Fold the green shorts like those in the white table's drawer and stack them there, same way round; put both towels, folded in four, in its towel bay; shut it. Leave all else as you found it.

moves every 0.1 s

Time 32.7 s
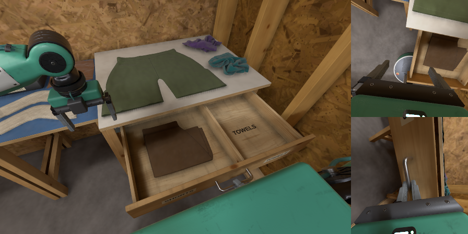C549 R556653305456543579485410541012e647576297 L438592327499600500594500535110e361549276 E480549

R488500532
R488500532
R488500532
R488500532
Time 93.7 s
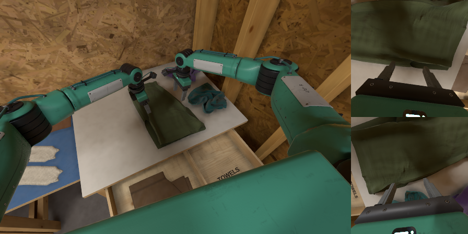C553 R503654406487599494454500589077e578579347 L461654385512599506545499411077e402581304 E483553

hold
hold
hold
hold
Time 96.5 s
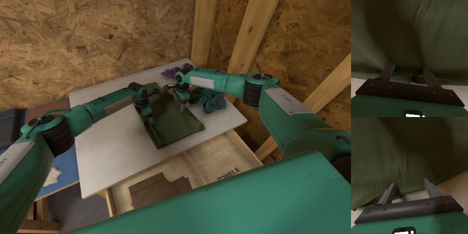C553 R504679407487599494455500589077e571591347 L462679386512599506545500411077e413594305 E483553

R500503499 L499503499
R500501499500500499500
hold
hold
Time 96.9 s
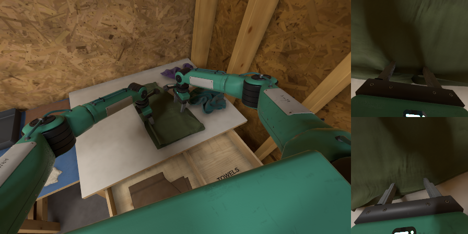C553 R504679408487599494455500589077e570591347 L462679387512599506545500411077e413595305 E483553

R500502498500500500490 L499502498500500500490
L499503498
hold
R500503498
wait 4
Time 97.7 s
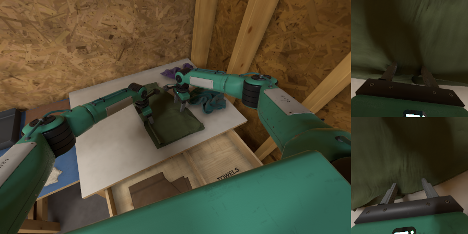C553 R503679408487599494455500589067e570592347 L462679387512599507545501411067e413595305 E483553

R500502498500500500490 L500503498500500500490
hold
L499502498499500500497
R500503499500500500497
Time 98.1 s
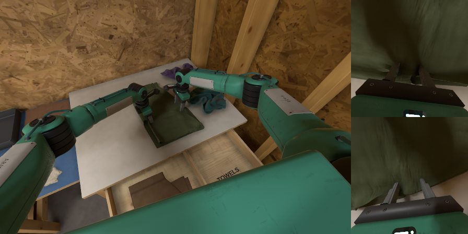C553 R504679408487599494455500589058e571592347 L462679387512599507545501411055e413595306 E483553

hold
hold
hold
hold
R500503498500500499490 L500503498500500500490
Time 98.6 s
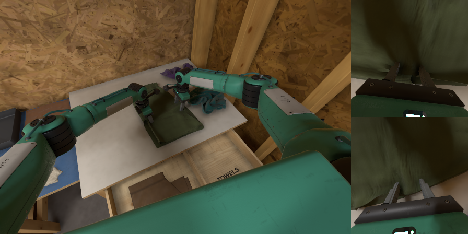C553 R503679408487599494455500589046e570592347 L462679387512599507545500411055e413595306 E483553

hold
R500502498500500500497
hold
hold
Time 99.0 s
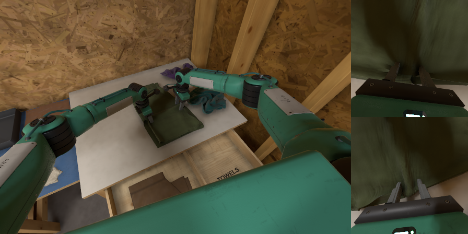C553 R503679408487599494455500589043e570592347 L462679387512599507545501411055e413595305 E483553

hold
hold
L499502498499500500497
hold
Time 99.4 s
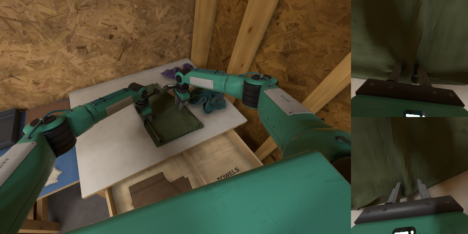C553 R504679408487599494455500589043e570592347 L462679387512599506545500411042e414595306 E483553

hold
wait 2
R500503498500500500490 L500503498500500500490
hold
R501502498500500500497 L500502497500500500497
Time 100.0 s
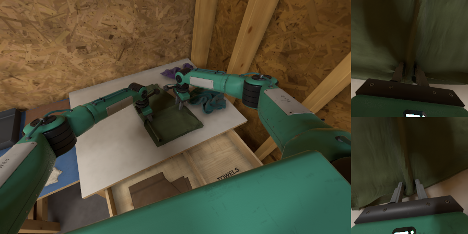C553 R504679408487599494455499589033e571592347 L462679387512599507545501411033e414595306 E483553

hold
R500503499
hold
hold
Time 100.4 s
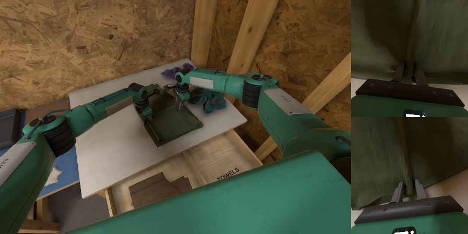C553 R504679408487599494455500589031e571592347 L462679387512599507545501411030e413595306 E483553

hold
R500503499500500499490 L500503498499500499490
hold
R500503498500500500497 L499502498500500500500
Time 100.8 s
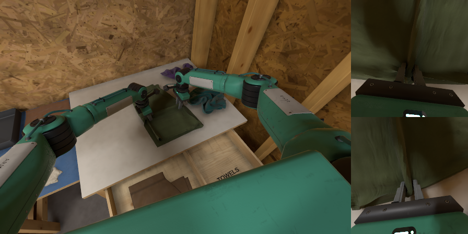C553 R504679408488599494455500589020e570592347 L462679387513599506545500411021e414595306 E483553

L499503498500500500497
hold
hold
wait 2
R501503498500500500490 L500502498500500500491
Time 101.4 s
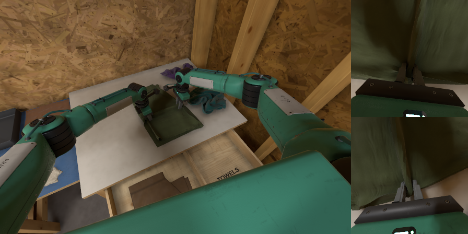C553 R503679408487599494455499589020e570592347 L462679387513599507545500411019e413595305 E483553

R501503498500500500490 L500502498500500500491
R500503498499500499493 L500503498499499500494
R500503498499500499494 L500503498499499500494
R501503498500500500495 L499502498500500500495
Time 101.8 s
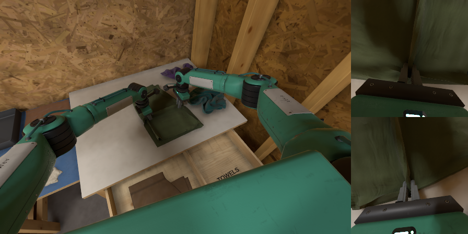C553 R503679408487599494455500589009e570592347 L462679387513599506545500411010e414595306 E483553

L499502498500500500495
L500503498500500500495
hold
hold
hold
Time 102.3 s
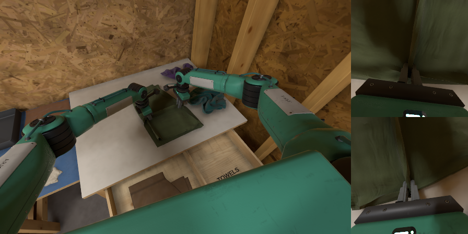C553 R504679408487599494455499589008e571592347 L462679387513599507545500411010e413595305 E483553

R501496498 L499496498
R501489498 L499489498
R500485498 L500484498
R499482498 L500482498
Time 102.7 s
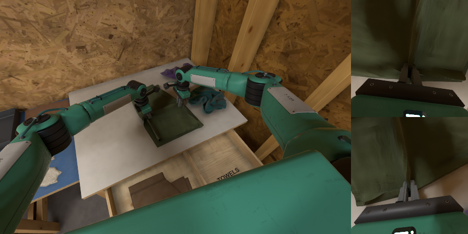C553 R504675407487599494455500589008e573590346 L462675386513599506545500411009e411593305 E483553

R499482498 L499482498
R500482499 L499482498
R500483499e499490503 L499483499e499490503
R500483499 L500483499
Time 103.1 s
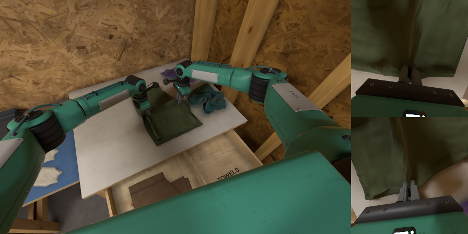C553 R504668407487599494455500589008e575586348 L462668386513599506545500411009e408590305 E483553

R499483499 L499483499
R499485498 L499485498
R500490499 L499490498
R500495499
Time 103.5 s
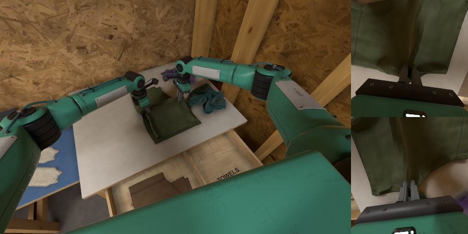C553 R504663407487599494455500589008e577583348 L462663386513599506545500411009e406587306 E483553

hold
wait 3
L500498498
R500498498 L501498497
hold
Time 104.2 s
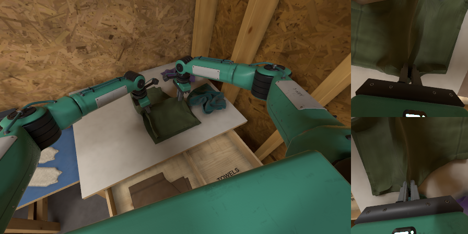C553 R504663407487599494455500589008e577583348 L462663386513599506545500411009e406587306 E483553

hold
hold
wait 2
R500491498 L499491498
R500483497 L500483498
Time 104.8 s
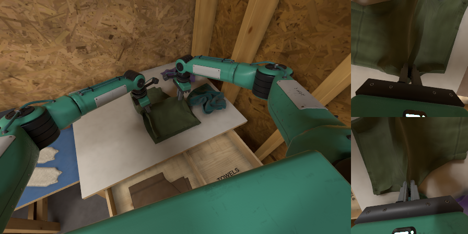C553 R504660407487599494455500589008e577583348 L463661386513599506545500411009e406586305 E483553

R500480497 L500480497
R500481496 L500481496
R501481497 L499481497
R501481498 L500481498
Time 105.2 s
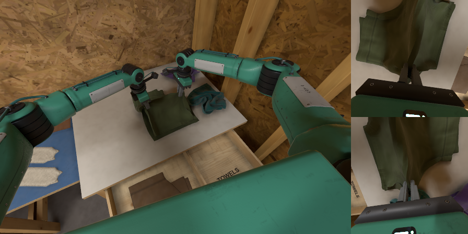C553 R504652406487599494455500589008e580579349 L463653385513599507545500411009e403582306 E483553

R500482498 L500482497e499490503
R500481497 L500481497e499489503
R500481497 L500481497e500492503
R500481497e499490503 L500481497e500492502
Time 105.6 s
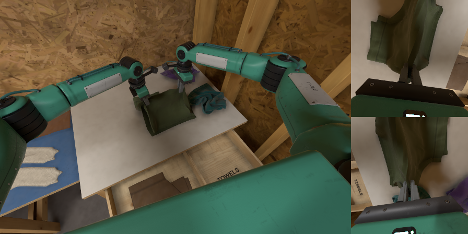C553 R504645406487599494455500589008e582576349 L463645384513599506545500411009e401578306 E483553

R500481497 L500481497
R500480498 L500481497
R500481497 L500482497
R500481497 L500481497
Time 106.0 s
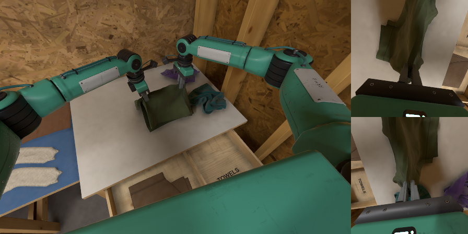C553 R505637405487599494455500589008e584572349 L464637384513599506545500411009e400574307 E483553

R501481496 L500481496
R502482494 L501482494
R502482494 L502482494
R502482494 L501481494
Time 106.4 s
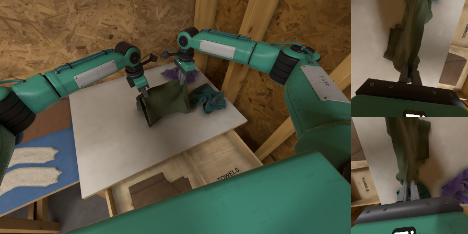C553 R506629403487599494455500589008e587569349 L464629382513599506545500411009e398571307 E483553

R501482494 L501482494
R501482495 L501482494
R502481495e501490501 L502482494e501489502
R502481494 L502481494500500501500
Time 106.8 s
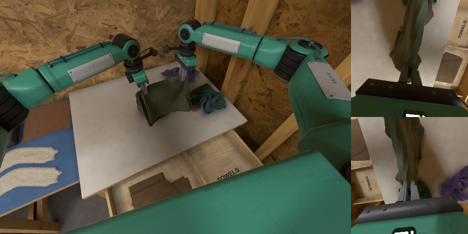C553 R507622402487599494455500589008e589565349 L465622380513599506545500411009e397567306 E483553

R502481494 L501482494
R502482494 L501482494
R501481495 L501481494
R501482494 L501482494
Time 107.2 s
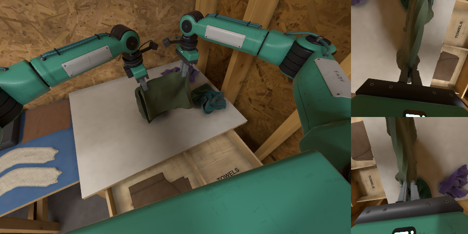C553 R507614400487599494455500589008e591562348 L466615378512599506545500411009e396562307 E483553

R502483494 L501483494
R502483494 L501483494
R501488496 L501489496
hold
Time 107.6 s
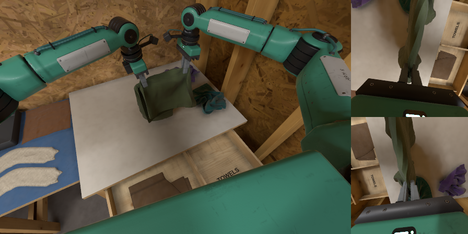C553 R508609398487599494455500589008e592559348 L467609377512599506545500411009e395560307 E483553

R499499499
hold
hold
L499498498
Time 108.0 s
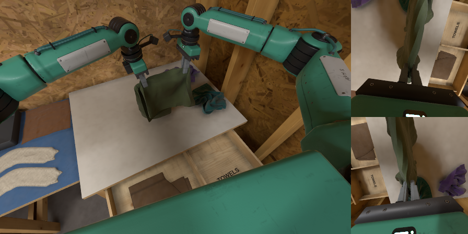C553 R508609398487599494455500589008e592559348 L467610377512599506545500411009e396560306 E483553

hold
L498497498
hold
hold
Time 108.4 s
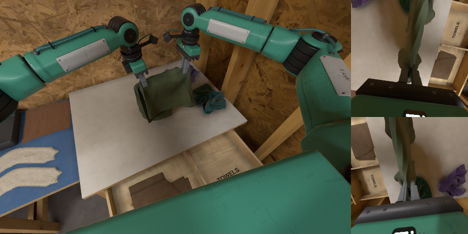C553 R508609398487599494455500589008e592559348 L467609377512599506545500411009e395560306 E483553

L499499498
hold
hold
hold
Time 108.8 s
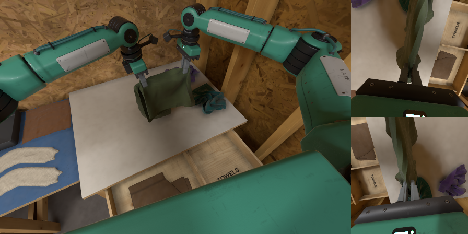C553 R508609398487599494455500589008e592559348 L467609377512599506545500411009e395560306 E483553

hold
hold
hold
hold
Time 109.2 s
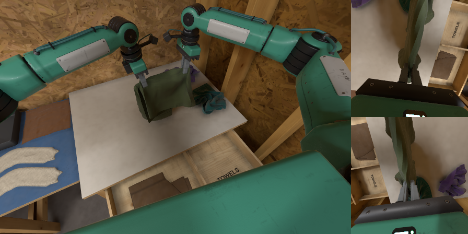C553 R508609398487599494455500589008e592559348 L467609377512599506545500411009e395560306 E483553

hold
hold
hold
hold
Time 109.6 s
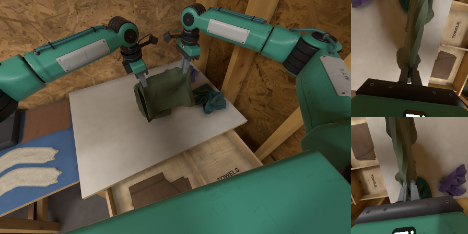C553 R508609398487599494455500589008e592559348 L467609377512599506545500411009e395560306 E483553

hold
hold
hold
hold
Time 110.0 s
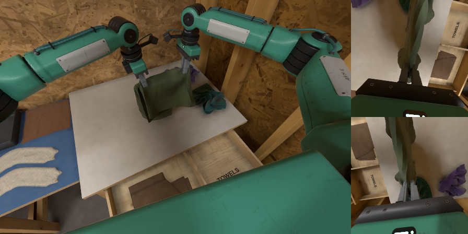C553 R508609398487599494455500589008e592559348 L467609377512599506545500411009e395560306 E483553

hold
hold
hold
hold
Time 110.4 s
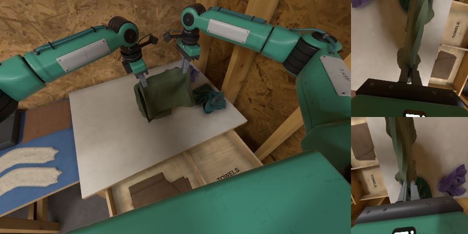C553 R508609398487599494455500589008e592559348 L467609377512599506545500411009e395560306 E483553

hold
hold
hold
hold
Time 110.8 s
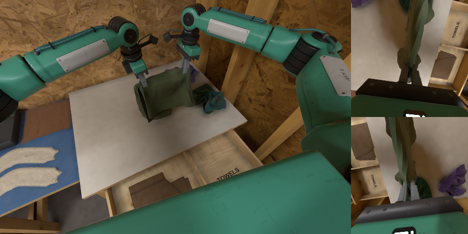C553 R508609398487599494455500589008e592559348 L467609377512599506545500411009e395560306 E483553

hold
hold
hold
B493501503
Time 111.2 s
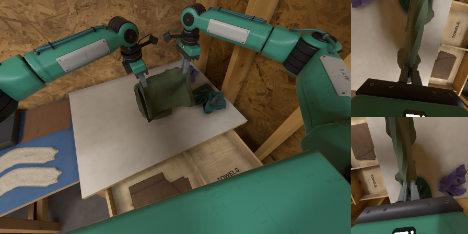C553 R508609398487599494455500589008e592559348 L467609377512599506545500411009e395560306 E483553

B481502509
B467503516
B455505522
B446506526
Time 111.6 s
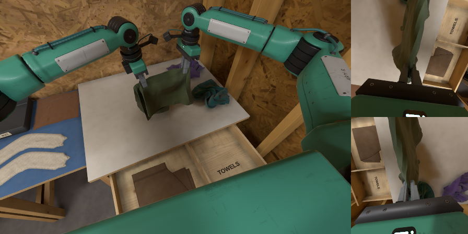C553 R508609397487599493455500589008e594559349 L467609376512599506545500411009e395559309 E483553

B442506528
B442505529
B448505526
B455504522
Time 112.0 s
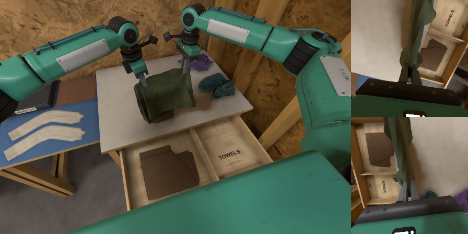C553 R508609399487599494455500589008e593560351 L467609378512599507545500411009e396560311 E483553

B466503517
B479502511
hold
hold
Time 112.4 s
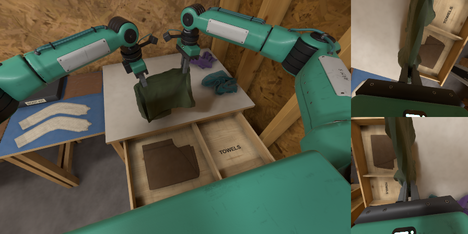C553 R508609399487599494455500589008e592560350 L467609378512599507545500411009e395560308 E483553

hold
hold
hold
hold
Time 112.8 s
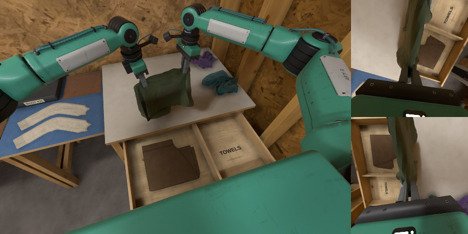C553 R508609398487599494455500589008e592559348 L467609377512599506545500411009e395560306 E483553

hold
hold
hold
hold
